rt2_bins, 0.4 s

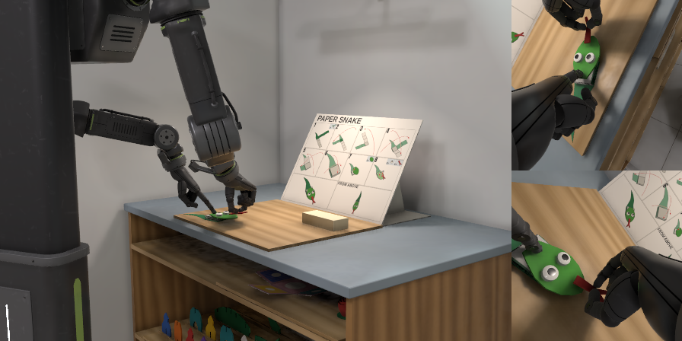R 469 -158 33, -3 -5 -100, 96 -29 -1, 0, tips 15 31 90, 15 47 92, 6 37 56, -8 35 49, -18 34 45. L 452 4 32, -18 26 -95, -52 80 31, 0, tips 22 -70 73, 23 -123 78, 4 -34 53, -8 -32 49, -20 -31 45. Base. Camera -969 -843 381, 90 40 -15, 40 -92 -1

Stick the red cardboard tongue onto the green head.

0 128 128 122 138 128 123 254 128 128 128 128 128 128 128 128 128 128 128 128 128 128 128 128 128 128 128 128 128 255 128 128 128 128 128 128 128 128 128 128 128 128 128 128 128 128 128 128
